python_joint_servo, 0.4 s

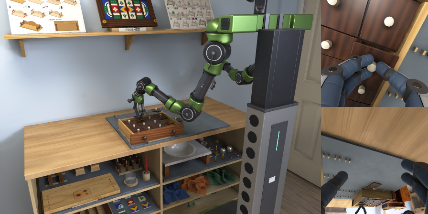R joints 10 44 63 45 -86 158, 709 -201 179, -24 44 -87, -88 -47 0, 83, tips 0 -51 146, 12 49 147, -12 50 146. L joints 33 16 103 13 -80 163, 534 489 112, 0 0 -100, 97 24 0, 2, tips 0 10 146, 12 -10 147, -12 -10 147. Torso joints 676. Base. Camera -987 1109 723, 84 -43 -32, -46 -89 -1
right.servo_j([0.180, 0.765, 1.094, 0.778, -1.503, 2.755])
right.gripper.move(0.083)
right.move_thumb(0.000, -0.051, 0.146)
right.move_index(0.012, 0.049, 0.147)
right.move_middle(-0.012, 0.050, 0.146)
left.servo_j([0.583, 0.273, 1.795, 0.223, -1.401, 2.836])
left.gripper.move(0.002)
left.move_thumb(0.000, 0.010, 0.146)
left.move_index(0.012, -0.010, 0.147)
left.move_middle(-0.012, -0.010, 0.147)
torso.move(0.676)
base.move(0.000, 0.000, 0.000)

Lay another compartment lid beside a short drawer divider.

right.gripper.move(0.084)
right.move_index(0.012, 0.050, 0.147)
right.move_middle(-0.012, 0.050, 0.147)
left.servo_j([0.578, 0.273, 1.748, 0.217, -1.373, 2.821])
left.gripper.move(0.000)
left.move_thumb(0.000, 0.005, 0.143)
left.move_index(0.012, -0.005, 0.145)
left.move_middle(-0.012, -0.005, 0.145)
